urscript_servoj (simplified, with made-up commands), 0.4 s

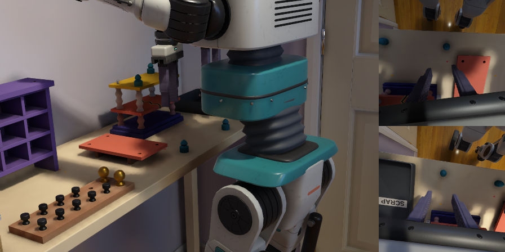R joints 108 56 -110 126 -84 80 58, 361 -220 163, 0 0 -100, -17 99 0, 52. L joints 106 13 -108 113 100 -71 -64, 336 7 147, 0 0 -100, -35 94 0, 52. Torso joints 394. Base. Camera -673 1049 510, 64 -71 -29, -75 -66 -4
right: servoj([1.8854, 0.9762, -1.9175, 2.2001, -1.4748, 1.3986, 1.0178])
right: rq_move(151)
left: servoj([1.8547, 0.2260, -1.8803, 1.9678, 1.7460, -1.2476, -1.1140])
left: rq_move(152)
set_torso([0.394])
set_base([0.000, 0.000, 0.0000])

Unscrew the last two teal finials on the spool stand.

right: servoj([1.9529, 0.8111, -1.8850, 1.8952, -1.3326, 1.4645, 1.6053])
left: servoj([1.8692, 0.2227, -1.7820, 1.7171, 1.8423, -1.3917, -1.8594])
left: rq_move(151)
